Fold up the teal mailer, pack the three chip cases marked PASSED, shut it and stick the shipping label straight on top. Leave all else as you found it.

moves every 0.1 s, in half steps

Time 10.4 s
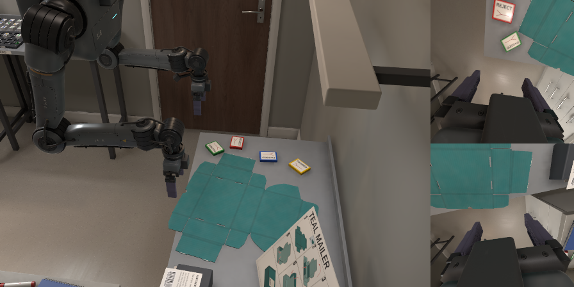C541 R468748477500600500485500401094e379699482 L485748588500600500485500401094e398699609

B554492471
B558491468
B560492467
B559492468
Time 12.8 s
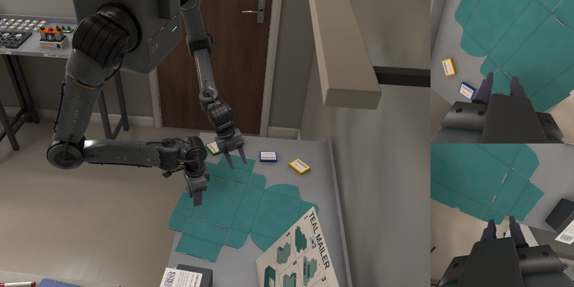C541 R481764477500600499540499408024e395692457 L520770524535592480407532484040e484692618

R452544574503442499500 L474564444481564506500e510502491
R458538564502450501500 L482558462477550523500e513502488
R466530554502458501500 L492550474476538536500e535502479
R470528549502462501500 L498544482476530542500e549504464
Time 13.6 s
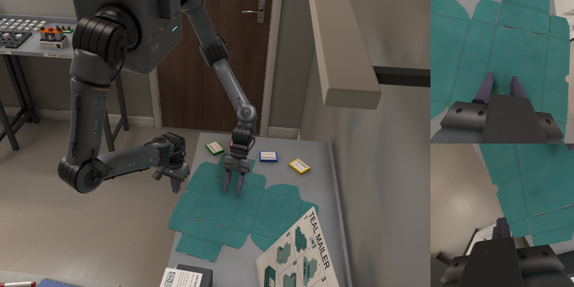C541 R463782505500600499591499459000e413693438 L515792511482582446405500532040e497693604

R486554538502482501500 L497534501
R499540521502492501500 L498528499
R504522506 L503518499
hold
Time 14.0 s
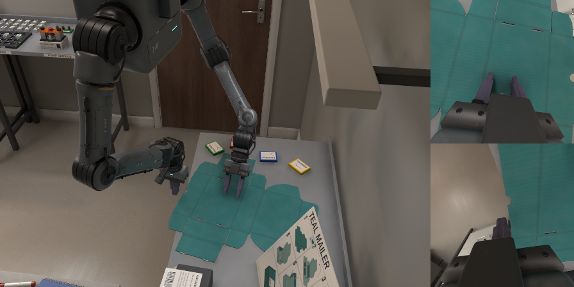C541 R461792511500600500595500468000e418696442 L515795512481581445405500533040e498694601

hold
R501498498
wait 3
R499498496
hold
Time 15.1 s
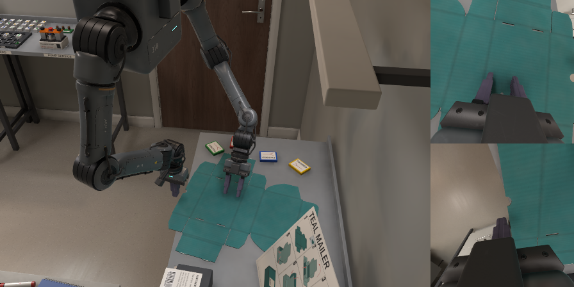C541 R462795510500600500595500468000e419696442 L515795512481581445405500533040e498694602

R505532498
R503516497
R511506493 L500518500
R520500492 L497518501
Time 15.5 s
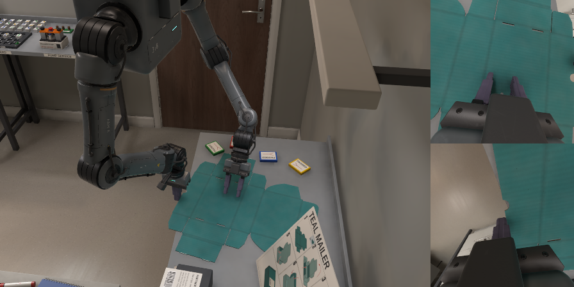C541 R463798510500600500595500468000e421697444 L515795512481581445405500533040e498694602

R515498493 L496518501
R513496494500502500500
R513488494
R512480496
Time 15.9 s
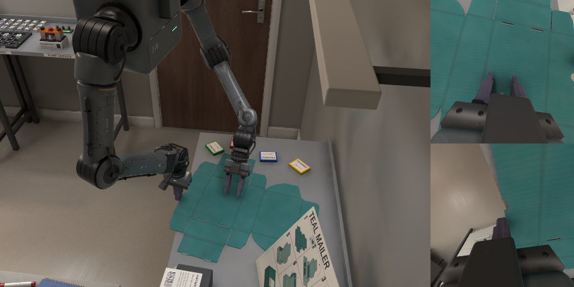C541 R464797509499600500595501468000e420697445 L515795512482582445405500532040e498694602

R514472497
R516466497
R521464495
R528462493
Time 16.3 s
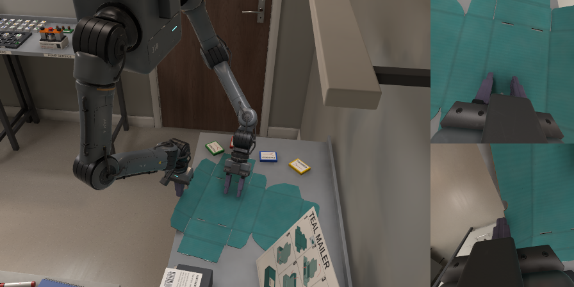C541 R466790508498600499595501468000e418696443 L515795512482582445405500532040e498694602

R533464491
R532472493500502494500
R506490502497502484500e521496471 L494518500
R476508515494502476500e542494460 L496518499
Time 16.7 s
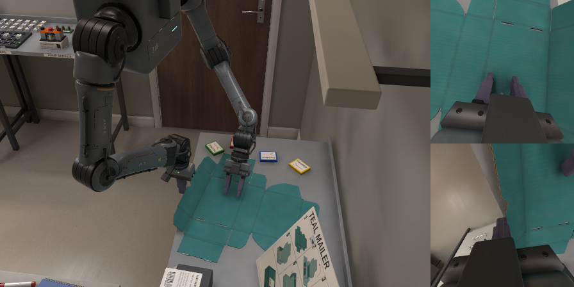C541 R468787508505600498594495468000e419696441 L515795512481582445405500532040e498694602

R459524519491500471500e559498477
R461546507487500466500e562506510 L499518497
R477552498488500464500e553514536
R492528497493500478500e528510527
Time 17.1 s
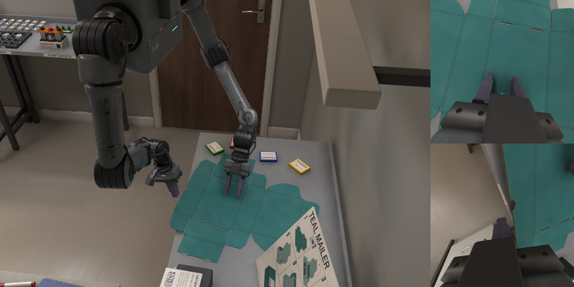C541 R462795511528595490590470469000e431697442 L515795512481582445405500532040e498694602

R499506497498500493500
hold
R497500497
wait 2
R496500499
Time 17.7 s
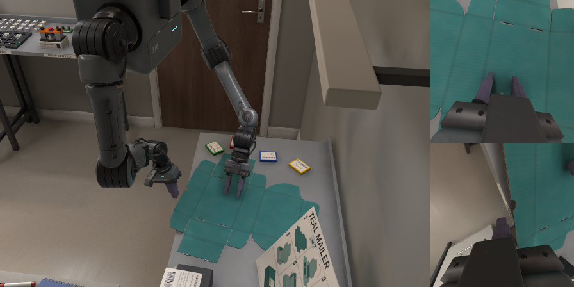C541 R462796510529595490590469469000e432697443 L515795512481582445405500532040e498694602

hold
hold
hold
R521502488495500490500
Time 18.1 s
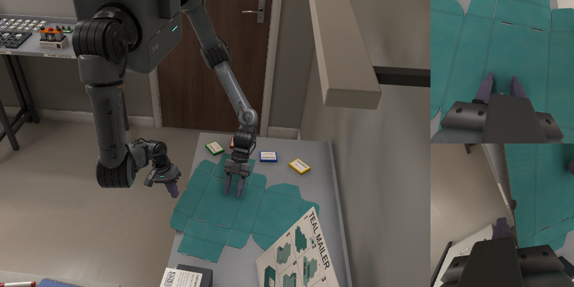C541 R462796510530595489590468469000e432697443 L515795512481582445405500532040e498694602

R542500479492498480500
R538484482495498483500
R522468487
R528464487
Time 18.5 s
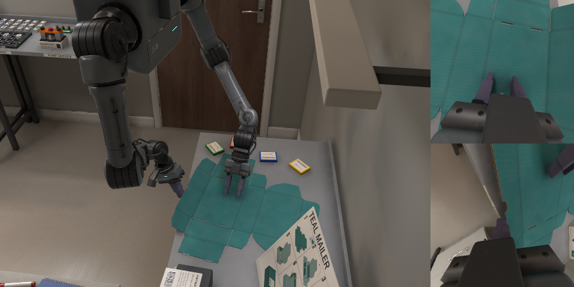C541 R468791508538592487587460472000e438697443 L515795512481582445405500532040e498694602

R533468486499500502500
R540472485502502511500
R548476483506502519500
R555482482508500524500e451492472
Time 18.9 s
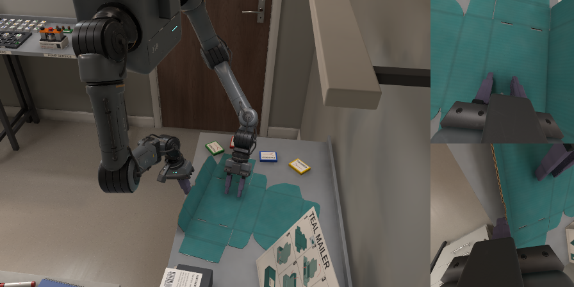C541 R475785506528596490591470471000e436695436 L516795512482582445405500532040e498694602

R556492480509500527500e444500495
R554504479509502529500e445510529
R549514477509502529500e452518561
R540522478508502526500e472520571
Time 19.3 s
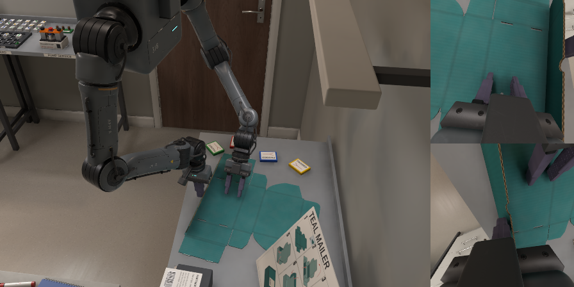C541 R487786502507600497595492469000e425697442 L516795512481582445405500532040e498694602

R531528479507500522500
R523530483
R516532485
R511534487
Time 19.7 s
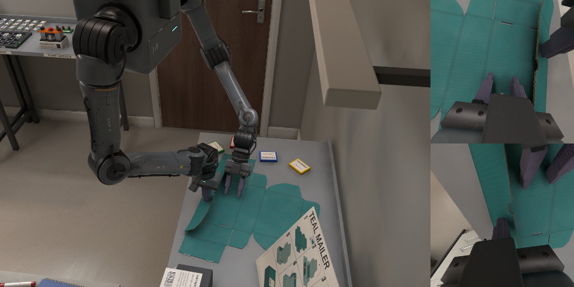C541 R491790501500600500595500469000e425699451 L516795512481582445405500532040e498694602

R511538487
R507536488
hold
hold
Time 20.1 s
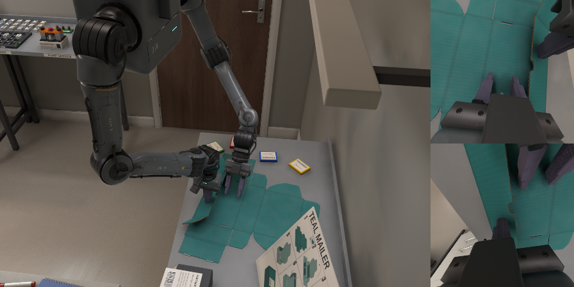C541 R492792501501600500595499469000e427699451 L516795512481582445405500532040e498694602

hold
R502526490499502502500
hold
R499520491
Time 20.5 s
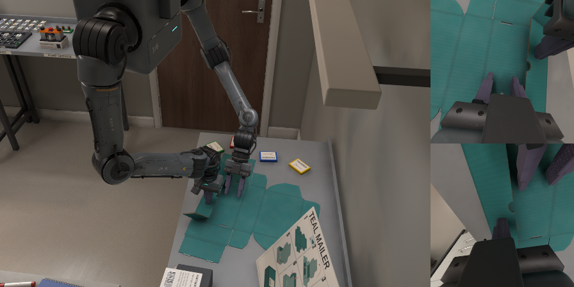C541 R493793500500600500595500469000e428699452 L516795512481582445405500532040e498694602

R497514490
hold
R496510492
hold
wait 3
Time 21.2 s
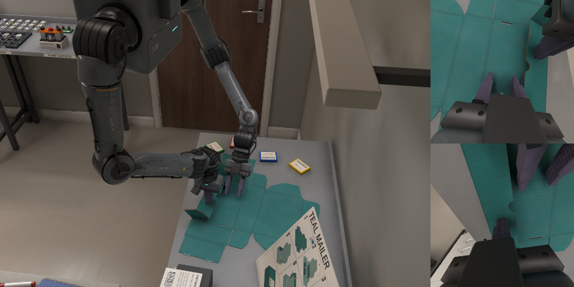C541 R493793500500600500595500469000e428699452 L516795512481582445405500532040e498694602

hold
hold
hold
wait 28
R495510492
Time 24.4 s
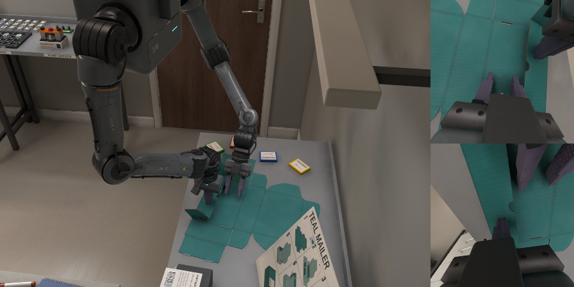C541 R493793500500600500595500469000e428699452 L516795512481582445405500532040e498694602

R489500490
R477484487
R453466483
R432450482
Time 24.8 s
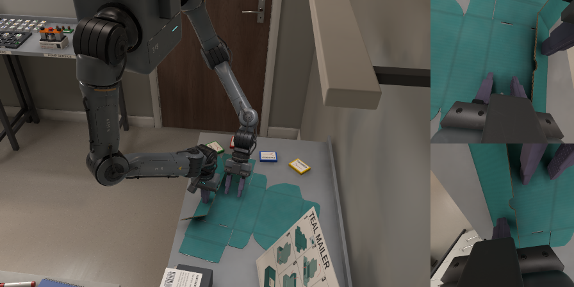C541 R488789499500600500595500469000e422699449 L516795512481582445405500532040e498694602

R416444478
R408450471
R411460457
R421470442
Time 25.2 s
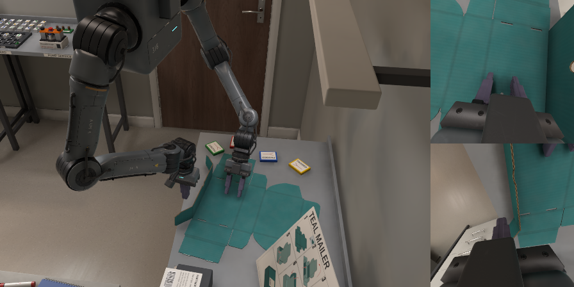C541 R470778493500600500595500468000e406692438 L516795512481582445405500532040e498694602

R443484441
R466496454
R484500473
R492500487
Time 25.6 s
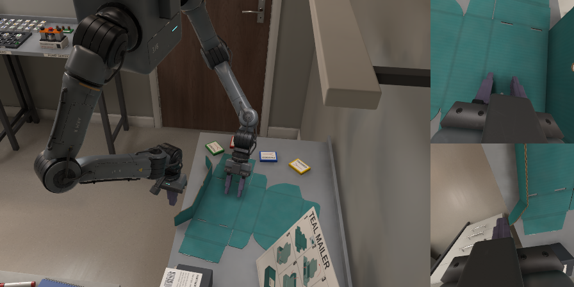C541 R462776484500600500595500469000e398686431 L516795512481582445405500532040e498694602

L494518500
hold
hold
hold
R499508508491498495500e535500472 L496518499
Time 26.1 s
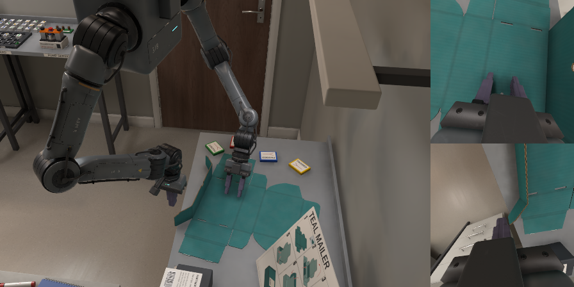C541 R462776484501600499595499468000e398686431 L516795512481582445405500532040e498694602

R500520513483498489500e575502452 L500520500
R501544504481498489500e592510463
R503568499483498488500e586518493
R504568495490500492500e553518513
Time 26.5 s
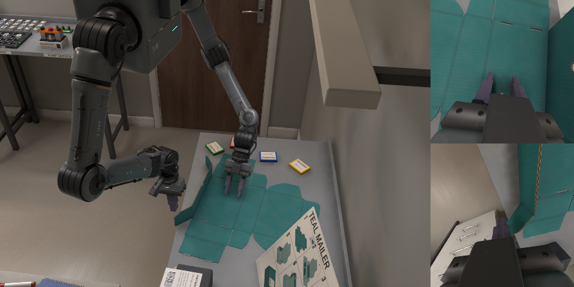C541 R463787485509599486595487471000e416688425 L516795512481581445405500532040e498694601

R503554492497500497500e519514518
R510532478501500498500
R520514463504498495500
R534504448507498486500
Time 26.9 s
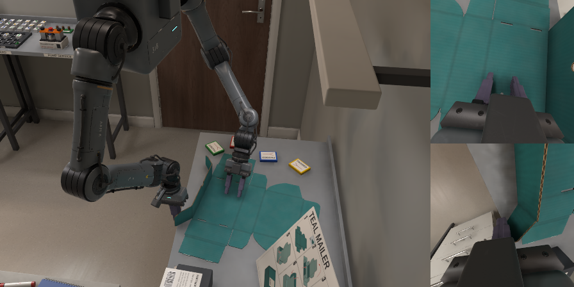C541 R466794479513598487594484471000e417689425 L516795512481581445405500532040e498694601

R546502449513498477500
R550498461521498482500
R550496473529496496500
R551492489530496506500
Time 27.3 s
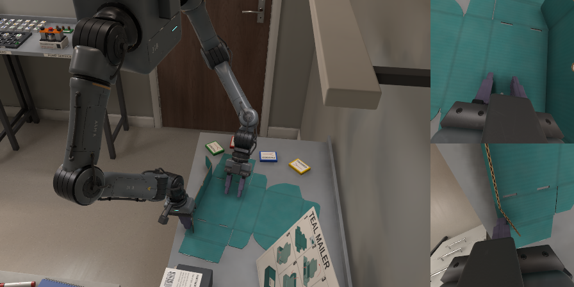C541 R477793472522598504593481470000e416684418 L516795512481581445405500532040e498694601

R554490503526498516500
R554488522517498523500
R551486535505498527500
R539486546493498525500
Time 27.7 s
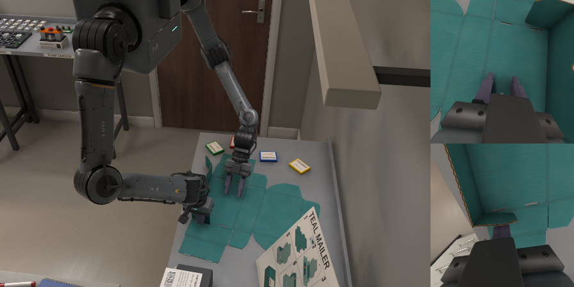C541 R488791477505599514595499470000e426688422 L516795512481581445405500532040e498694601

R527488550485500518500
R508492556480500508500
R494496559480500501500
R473500556487500500500
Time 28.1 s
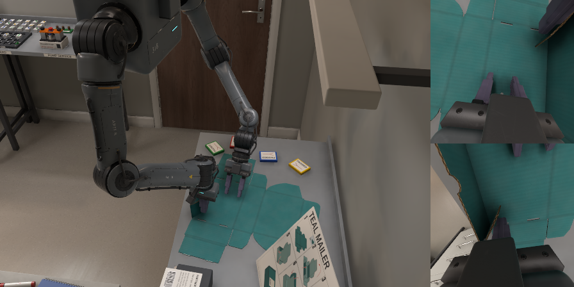C541 R489789489500600501595501470000e434694434 L516795512481581445405500532040e498694601

R460500547
R467500526
R489498507
R506486496
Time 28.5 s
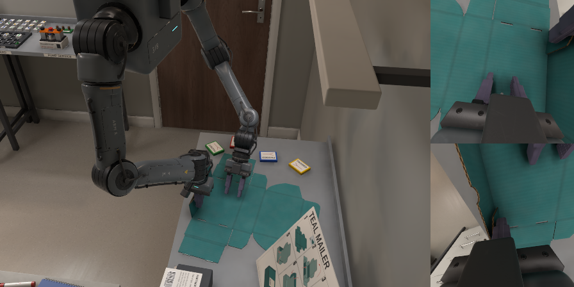C541 R485789494500600500595500469000e433695435 L516795512481581445405499533040e498694601

R517466483e499498496
R510442478
R492428482
R450450497
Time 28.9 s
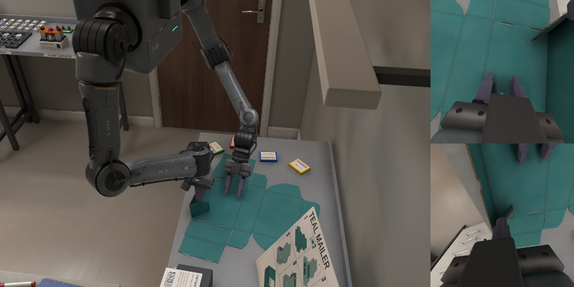C541 R484776491500600500595500470000e428695436 L516795512481581445405500533039e498694601

R424484505
R423520506
R445544499
R492542487
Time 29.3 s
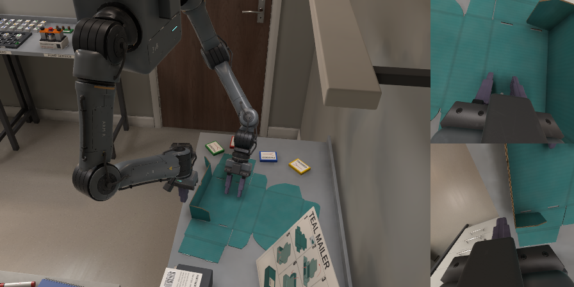C541 R471782491500600500595500470000e423691428 L516795512481581445405500533039e498694601

R532526475
R537504479
R517488483500502500500
R502476482500516500500
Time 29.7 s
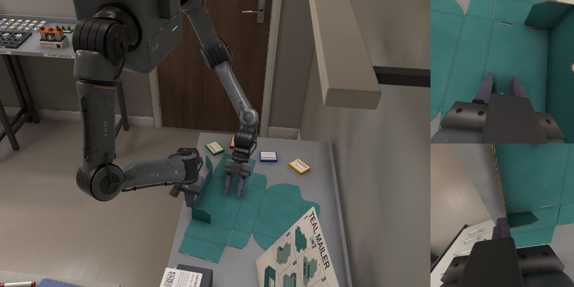C541 R476782487500600500595500468000e425691428 L516795512481581445405500533039e498694601

R501468475500534500500 L500518500503500499517
R507468451500562500500 L500502500
R513476424500586500500 L497486501
R518494402500596500500 L478482507
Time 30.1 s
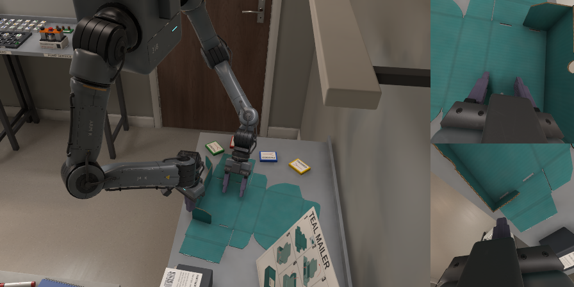C541 R478776474500600501566500425000e414691431 L515793511481582446405500533056e498694602

R525510390497598501500 L459490513
R526522386497598501500 L464506512
R524530387500594500500e489504517 L483516507
R522540393501584498500 L496522501
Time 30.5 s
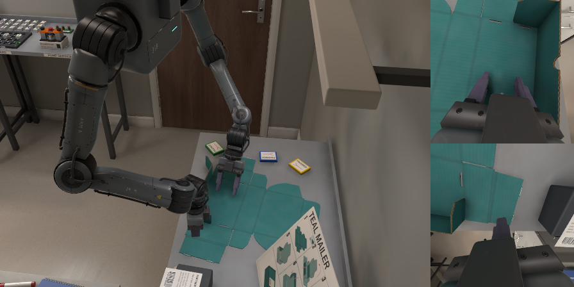C541 R484781450500600501500501400000e408692436 L509795514481582446405500533056e494694606

R516550408498572499500 L499524497
R508552441498546499500 L499520502
R505544468498520499500
R501526485498506499500
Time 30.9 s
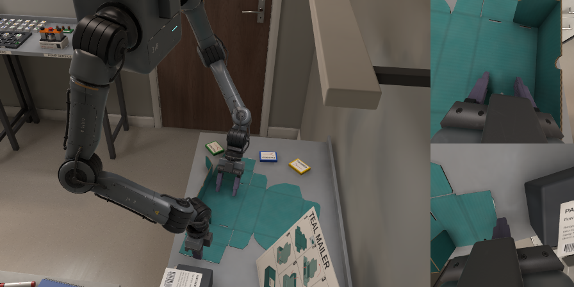C541 R485791439500600500470500405000e411693437 L509795514481581445406500533056e494694605

hold
hold
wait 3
R500500500
R502500501
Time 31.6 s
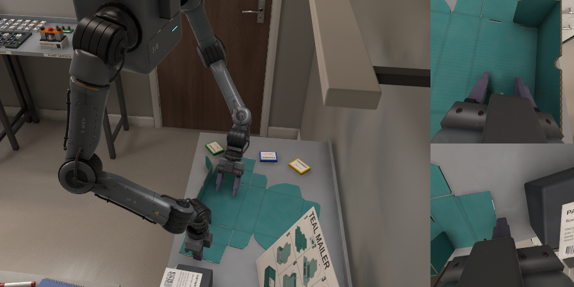C541 R485792439500600500470500405000e411693436 L509795514481581445406500533056e494694605

hold
hold
R498500499
R498502499
R501518498
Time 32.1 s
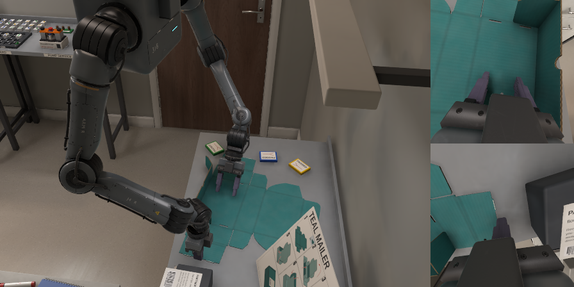C541 R485792439500600500470500405000e411693437 L509795514481581445406500533056e494694605

R504536495
R504532495
R502516501
R503506510
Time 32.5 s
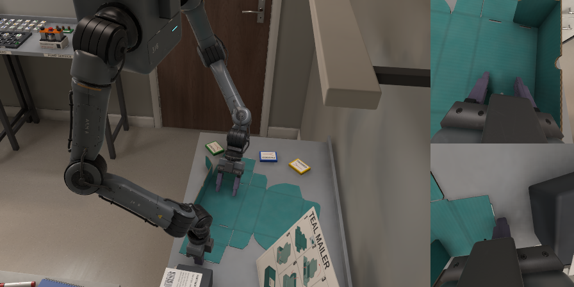C541 R486798439500600500470500405000e414693436 L509795514481581445406500533056e494694605

R506502519
R506502519
R502500511503500499500
R502492511
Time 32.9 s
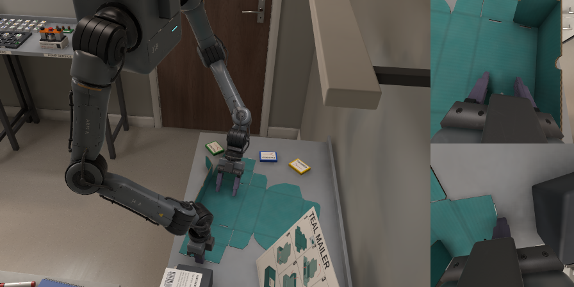C541 R487798440500600499470499405000e414694437 L509795514481582445406500533056e494694606

R504482512
R505474517
R506470519
R509464529
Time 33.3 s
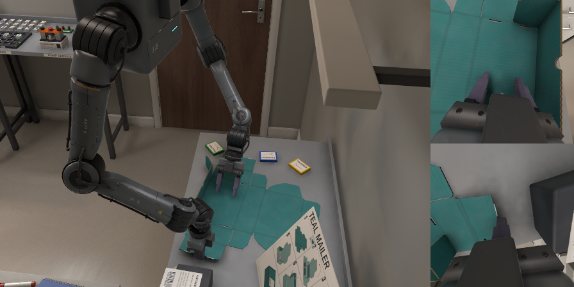C541 R487793441499600499470499405000e412693438 L509795514481582445406500533056e494694606

R512458538
R514460550
R517466553
R511470527
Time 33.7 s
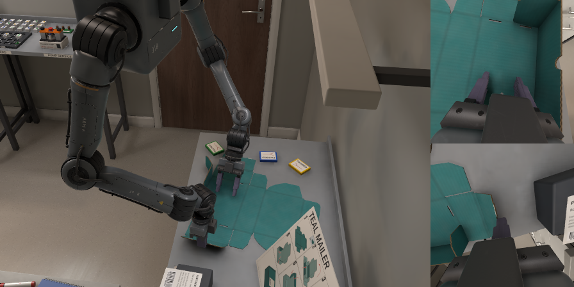C541 R489783447499600499470498405000e411695443 L509795514481582445406500533056e494694606

R505474491
R519480477
R539492486
R571504502
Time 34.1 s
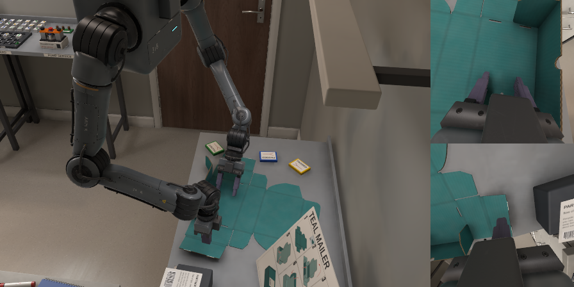C541 R494780446500600500470500405000e414696446 L509795514481581445406500533056e494694605

R594514510
R594534517
R573552516
R543554511
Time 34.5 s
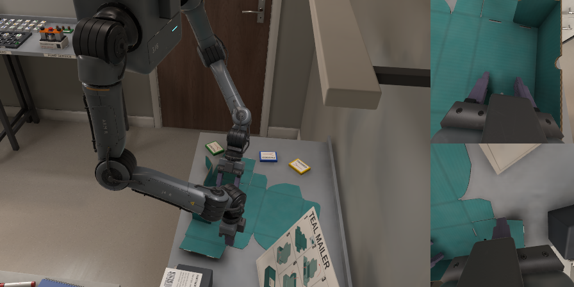C541 R513787449500600500470500405000e434698444 L509795514481581445406500533056e494694605

R517548506
R502542501
R499536497
R498524499
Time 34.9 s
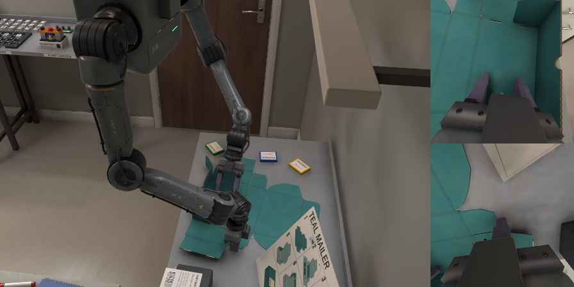C541 R515796450500600500470500405000e440697443 L509795514481581445406500533056e494694605

R499514502
R501506509
R505500517
R503500514
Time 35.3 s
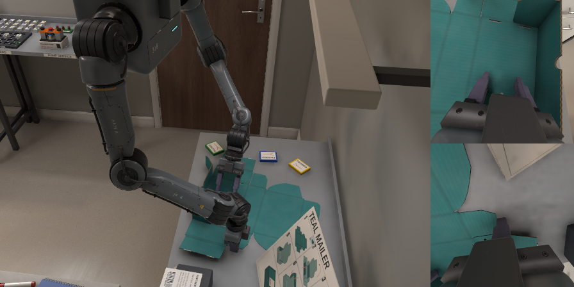C541 R515798451500600500470500405000e441697444 L509795514481581445406500533056e494694605

hold
R503492510
R502482511
R503474514e494500500
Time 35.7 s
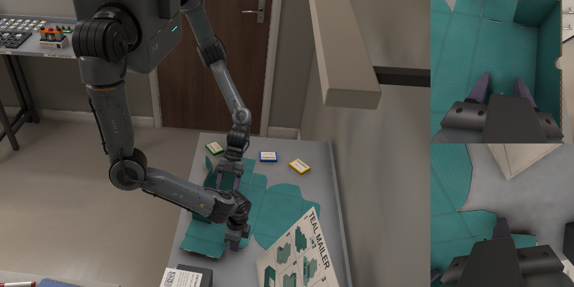C541 R515796451500600499470499405000e440697444 L509795514481582445406500533056e494694606

R505468517
R507464522
R507464528
R509468535
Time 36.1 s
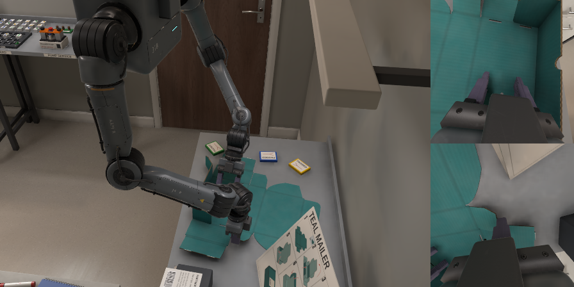C541 R516788454500600499470499405000e438698445 L509795514481582445405500532056e494694606

R509474535504500499500
R499498502517500495500
R486526463531500490500
R483548453538500488500
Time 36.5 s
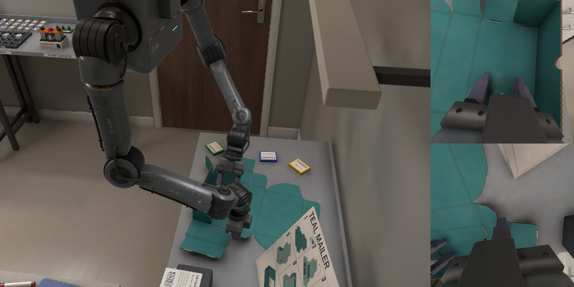C541 R516788453503599511470511405000e436698447 L509795514481581445405500532056e494694605

R490556469541500487500
R496538488527500491500
R498512495
hold
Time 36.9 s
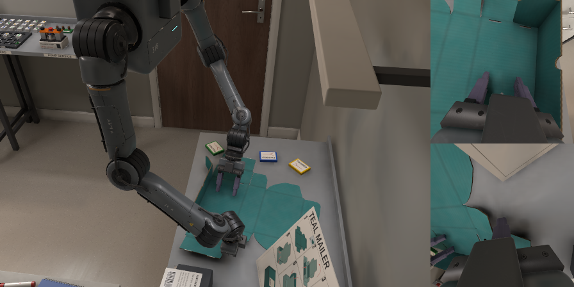C541 R515796449509595530472531409000e440697444 L509795514481581445405500532056e494694605

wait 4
R499500497
hold
hold
R507502517512500496500
R512500536522500493500
